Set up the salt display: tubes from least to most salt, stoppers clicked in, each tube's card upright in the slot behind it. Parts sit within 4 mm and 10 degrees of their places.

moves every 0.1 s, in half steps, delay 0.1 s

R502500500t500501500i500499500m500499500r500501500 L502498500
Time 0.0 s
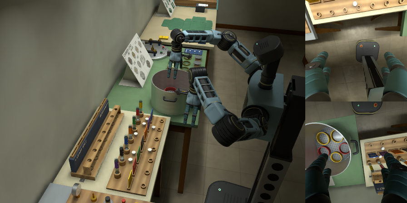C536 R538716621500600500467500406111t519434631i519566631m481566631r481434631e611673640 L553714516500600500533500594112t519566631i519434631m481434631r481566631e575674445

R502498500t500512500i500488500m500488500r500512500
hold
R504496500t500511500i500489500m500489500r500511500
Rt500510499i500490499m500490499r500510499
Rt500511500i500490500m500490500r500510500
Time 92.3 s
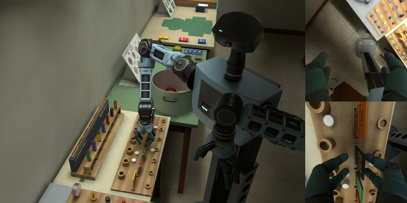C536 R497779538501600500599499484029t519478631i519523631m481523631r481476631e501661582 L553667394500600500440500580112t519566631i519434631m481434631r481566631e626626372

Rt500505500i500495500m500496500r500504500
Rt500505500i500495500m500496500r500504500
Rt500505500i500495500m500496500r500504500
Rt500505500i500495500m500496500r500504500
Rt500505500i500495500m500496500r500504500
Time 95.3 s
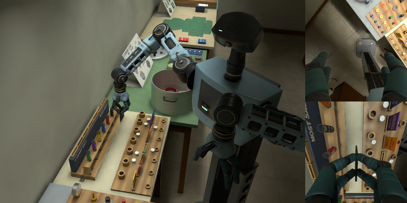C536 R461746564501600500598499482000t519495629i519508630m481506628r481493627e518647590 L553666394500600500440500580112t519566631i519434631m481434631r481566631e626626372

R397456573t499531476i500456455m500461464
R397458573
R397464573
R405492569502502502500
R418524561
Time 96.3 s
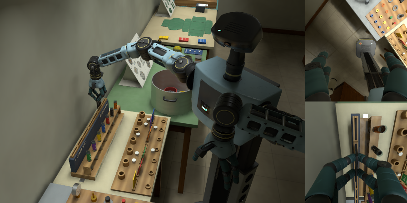C536 R427745588501600499598499481000t518495629i519508630m481506628r481493627e497661579 L553667394500600500440500580112t519566631i519434631m481434631r481566631e626626372

hold
hold
hold
R502504500500494498500
R502508498500490498500
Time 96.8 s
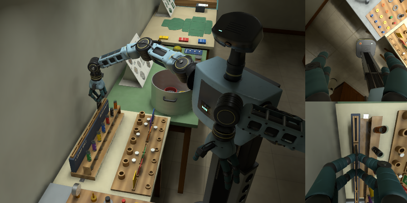C536 R427746588501600500598499481000t518495629i519508630m481506628r481493627e497661579 L553666394500600500440500580112t519566631i519434631m481434631r481566631e626626373

R502510498
R502510498500496498500
R504512500
R504514500
R504512500
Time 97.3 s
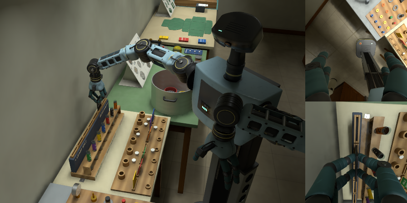C536 R427748588502600500599498485000t518495629i519508630m481506628r481493627e495662577 L553666394500600500440500580112t519566631i519434631m481434631r481566631e626626372

hold
hold
hold
R502506500t500529479i500457459m500463469r500536470
R502512500t500525484i500462467m500469477r500530478
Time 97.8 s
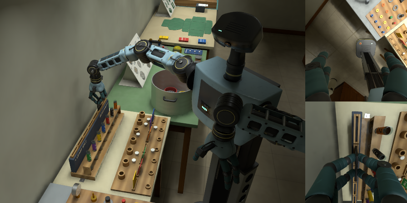C536 R427750588502600500599498485000t518495629i519508630m481506628r481493627e495663577 L553666394500600500440500580112t519566631i519434631m481434631r481566631e626626372

Rt500520488i500467475m500475484r500524485
Rt500513493i500477486m500484491r500516492
R502500498t500505497i500491496m500494497r500506497
Rt500499500i500501500m500501500r500499500
Ri500502500m500501500
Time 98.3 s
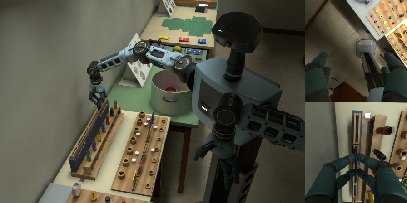C536 R427751588502600500599498485000t519493630i519508630m481507629r481492628e494664576 L553666394500600500440500580112t519566631i519434631m481434631r481566631e626626372

Ri500501500
hold
hold
Ri500499499m500499499
R504498500t500493500i500505500m500505500r500494500
Rt500489500i500507500m500509501r500489502
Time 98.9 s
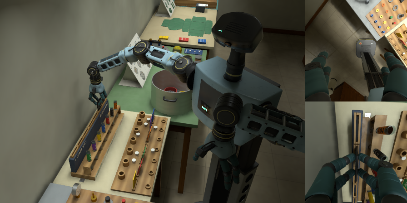C536 R427751588502600500599498485002t519492630i519511630m481509629r481491628e494664576 L553667394500600500440500580112t519566631i519434631m481434631r481566631e626626372

Ri500507500m500510501r500488502
R502496500m500505501r500495502
R502492500t500494501i500507500m500507501r500495501
R504476500t500495501
R506454499r500497501
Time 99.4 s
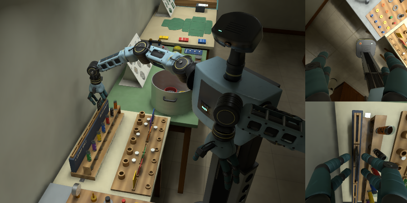C536 R427750588502600500599498485026t519479631i519521631m481521630r481479630e495663576 L553666394500600500440500580112t519566631i519434631m481434631r481566631e626626372

R519430490
R538420480
R564446461504508500500
R585484449510516497500e561462540
R602520437512520495500
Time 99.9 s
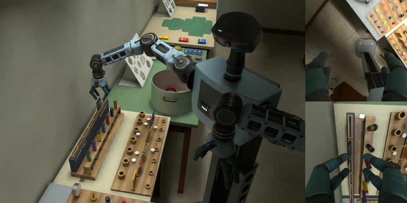C536 R433739584502600501599498483029t519477631i519523631m481522631r481477631e502656582 L553666394500600500440500580112t519566631i519434631m481434631r481566631e626626372

R607536430510520495500
R611542430510520495500
R613544429510520495500
R615544429509520493500
R615544427509520493500e511494505
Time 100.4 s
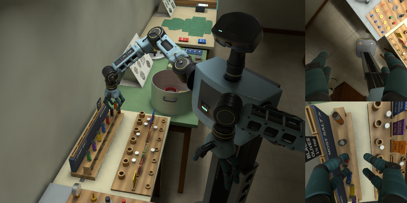C536 R455747570505599510595498469029t519477631i519523631m481522631r481477631e511650587 L553667394500600500440500580112t519566631i519434631m481434631r481566631e625626373

R615544427510520495500
R613544427510520495500
R613546429510520495500
R613544429510520495500
R613544429510518495500
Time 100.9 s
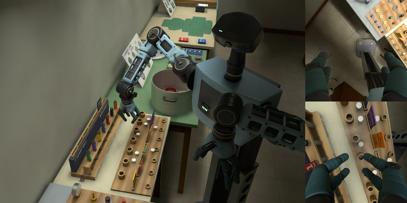C536 R478756555510598516589498455029t519477631i519523631m481522631r481477631e511649587 L553666394500600500440500580112t519566631i519434631m481434631r481566631e626626373

R613544431510518495500
R611544432510520495500
R609546432510520495500
R598556439508518495500
R583568449506516497500
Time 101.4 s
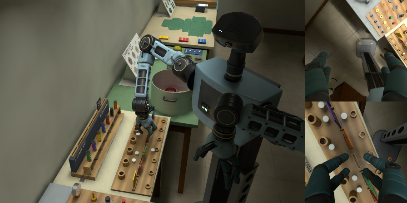C536 R503767539516596523582500442029t519477631i519523631m481522631r481477631e500661581 L554666394500600500440500580112t519566631i519434631m481434631r481566631e626626373

R557572466504510498500
R532566480
R513542493
R506520499
hold
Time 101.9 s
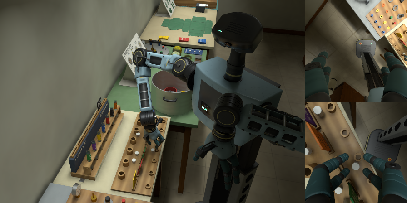C536 R510779534519595524579500439029t519477631i519523631m481522631r481477631e494671574 L553667393500600500440500580112t519566631i519434631m481434631r481566631e626626373

hold
R500500500
hold
hold
hold
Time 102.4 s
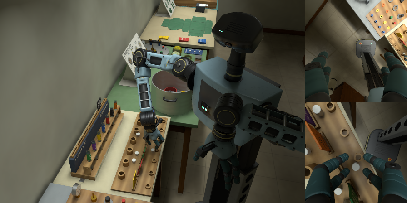C536 R510779534519595523579500439029t519477631i519523631m481522631r481477631e494671574 L554667393500600500440500580112t519566631i519434631m481434631r481566631e626626373

hold
hold
hold
hold
hold
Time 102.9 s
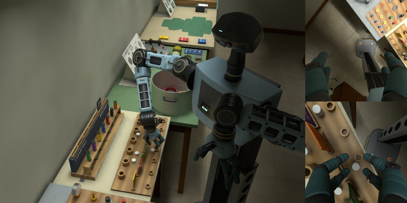C536 R510779534519595523579500439029t519477631i519523631m481522631r481477631e494671574 L554667394500600500440500580112t519566631i519434631m481434631r481566631e626626373

hold
hold
hold
hold
hold
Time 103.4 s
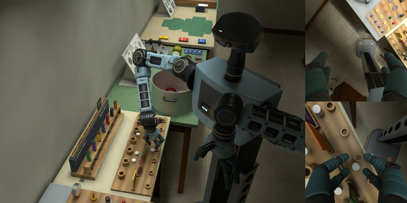C536 R510779534519595523579500439029t519477631i519523631m481522631r481477631e494671574 L554667394500600500440500580112t519566631i519434631m481434631r481566631e626626373

hold
hold
R502514502
R502530502500502502500
R502540502
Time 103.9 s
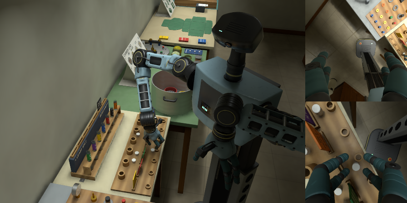C536 R510780534518595523579500439029t519477631i519523631m481522631r481477631e494672574 L554667394500600500440500580112t519566631i519434631m481434631r481566631e626626373

R500542502e487524477
R500532500500500500500
R500522500t500505500i500496501m500496501r500505500
R502512502
Ri500496500m500496500
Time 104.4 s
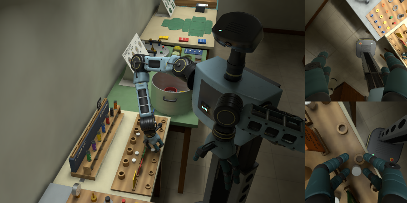C536 R510787535518595524579500438026t519479631i519522631m481521631r481479631e492676570 L553667393500600500440500580112t519566631i519434631m481434631r481566631e626626372

Rt500503499i500496499m500496499r500505499
R502496500t500501500i500498500m500498500r500501500
R500478500
R492454501
R470428501
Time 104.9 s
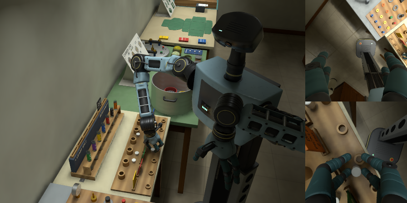C536 R510785535518595523579500438019t519483631i519518631m481519632r481482631e492675571 L553667393500600500440500580112t519566631i519434631m481434631r481566631e626626372

R442412500m500498499
R411412500
R391420500
R379426499
R375430499r500502499
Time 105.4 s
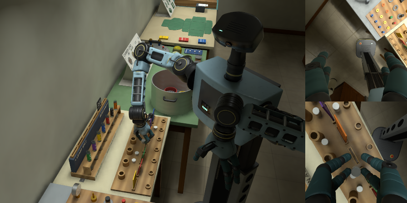C536 R492768535518596523579500438019t519483631i519518631m481518631r481481631e496664577 L554667394500600500440500580112t519566631i519434631m481434631r481566631e626626372

R373430500
R373432500
R375432499
R375432499m500498499
R375432499
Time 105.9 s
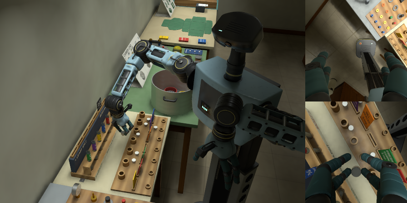C536 R467755535519595523579500438019t519483631i519518631m481518631r481482631e495663576 L553666394500600500440500580112t519566631i519434631m481434631r481566631e626626372

R375434499
R377450499
R385470500m500498500
R419506499r500502500
R456534499
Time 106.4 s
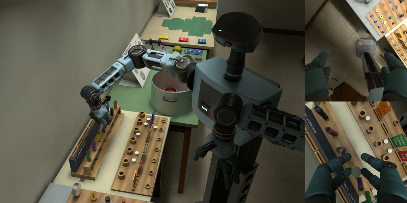C536 R440745535519595523579499438019t519483631i519518631m481518631r481482631e486667567 L553667394500600500440500580112t519566631i519434631m481434631r481566631e626626372

R486536500
R498522502m500497500r500503499
hold
hold
hold
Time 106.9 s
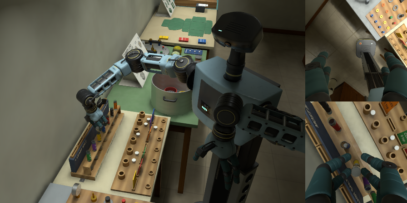C536 R438750535519595523579500438019t519483631i519518631m481518632r481482631e485669564 L554666394500600500440500580112t519566631i519434631m481434631r481566631e626626373

Rm500497499
R502502500
R504508500r500503499e495496494
R504514500m500497498
R504518500
R504516500
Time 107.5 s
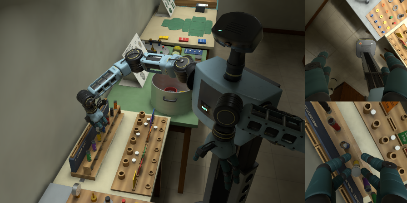C536 R438752535518595523579500438019t519483631i519518631m481518631r481482631e485669563 L553666394500600500440500580112t519566631i519434631m481434631r481566631e626626372

hold
R502504500
R502500500
hold
hold
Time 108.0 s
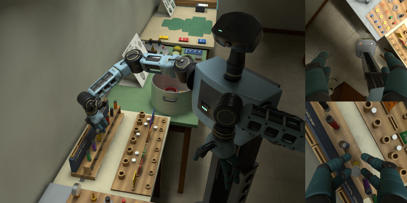C536 R438754535518595523579500438019t519483631i519518631m481518631r481482631e484669563 L553666394500600500440500580112t519566631i519434631m481434631r481566631e626626372

R502502500
R502504500m500497500
hold
Rt500494500i500505500m500503500r500498500
Rr500496500
R504494500i500505500m500504500r500495500
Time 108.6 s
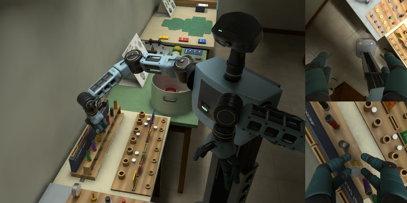C536 R438754535518595523579500438020t519482631i519518631m481518631r481482631e484670563 L553666394500600500440500580112t519566631i519434631m481434631r481566631e626626372

R504476500t500492500i500508500m500509500r500490500
R508458499
R531454493496494502500t500495500
R559464484492486505500
R592488474487478505500
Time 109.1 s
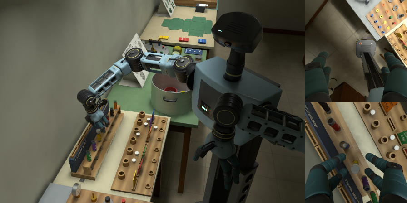C536 R439749534518596523579500439040t519471631i519528631m481528631r481472631e486668565 L553667394500600500440500580112t519566631i519434631m481434631r481566631e626626372

R613508470485472506500m500501500
R627524464483468506500
R631530462483468506500
R632532460481468506500
R633532462480468504500
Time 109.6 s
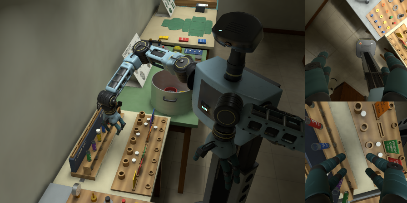C536 R463751527507599515591500458041t519471631i519529631m481529631r481471631e495662577 L554666394500600500440500580112t519566631i519434631m481434631r481566631e626626372

R633532462478466504500
R627534464481468506500
R611546468483472506500
R590558474486478503500
R559564484490486501500
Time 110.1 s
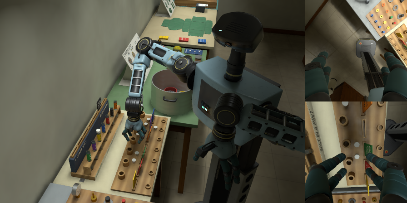C536 R488760519500600503598501479041t519471631i519529631m481529631r481471631e497662579 L554666394500600500440500580112t519566631i519434631m481434631r481566631e626626372

R533560492
R514542498
hold
hold
R502500500
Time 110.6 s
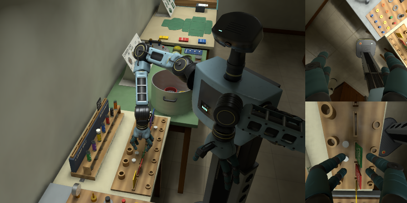C536 R493769517500600500599500484041t519471631i519529631m481529631r481471631e495666576 L553667393500600500440500580112t519566631i519434631m481434631r481566631e626626372

hold
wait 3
R500500502
hold
hold
hold
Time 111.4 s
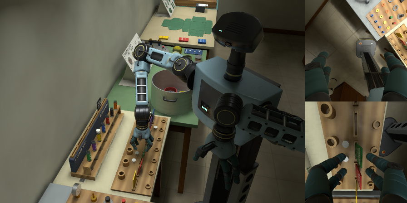C536 R493769517500600500599500483041t519471631i519529631m481529631r481471631e495666576 L554667394500600500440500580112t519566631i519434631m481434631r481566631e626626372

R500516502
R500532502
R502546502
R502548500
R502538502
R502526502
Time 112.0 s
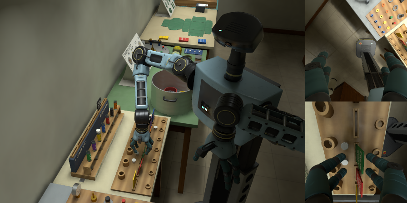C536 R493777517500600500599500483041t519471631i519529631m481529631r481471631e493671573 L553667393500600500440500580112t519566631i519434631m481434631r481566631e626626372

hold
hold
R502500500
Rt500505500i500494500m500495500r500505500
hold
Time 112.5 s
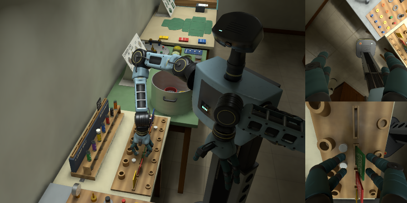C536 R493779517500600500599500483041t519471631i519529631m481529631r481471631e493672573 L554666394500600500440500580112t519566631i519434631m481434631r481566631e626626372

Rt500505500i500494500m500495500r500505500
Rt500505500i500494500m500495500r500505500
Rt500505500i500494500m500495500r500505500
Rt500505500i500494500m500495500r500505500
Rt500505500i500494500m500495500r500505500
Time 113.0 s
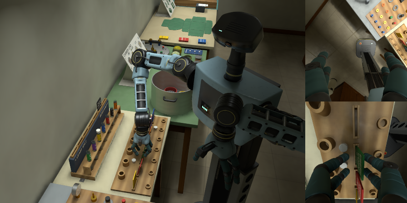C536 R493779517500600500599500483022t519480631i519519631m481521631r481479631e493672573 L554667394500600500440500580112t519566631i519434631m481434631r481566631e626626372

Rt500505500i500494500m500495500r500505500
Rt500505500i500494500m500495500r500505500
Rt500505500i500494500m500495500r500505500
Rt500505500i500494500m500495500r500505500
Rt500505500i500494500m500495500r500505500
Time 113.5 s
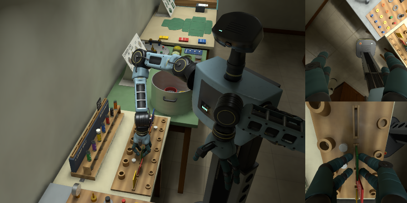C536 R493779517500600500599500483008t519487631i519511631m481514631r481485631e493672573 L553667394500600500440500580112t519566631i519434631m481434631r481566631e626626372

Rt500505500i500494500m500495500r500505500
Rt500505500m500495500r500505500
Rt500500499i500499499m500495500r500505500
Rt500499499m500495500r500505500
Rt500508497i500487494m500491496r500510496
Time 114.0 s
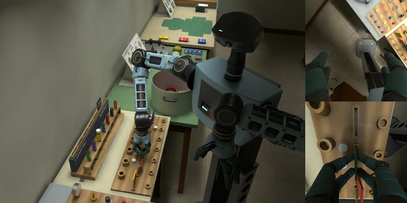C536 R493779517500600500599500483002t519490631i519508632m481508632r481491632e493672573 L554667393500600500440500580112t519566631i519434631m481434631r481566631e626626372

Rt500523488i500467479m500471481r500529481
Rt500533477i500455459m500458461r500543460
Rt500535473i500453451m500456454r500545453
Rt500534474m500456455r500544455
hold
R502496500
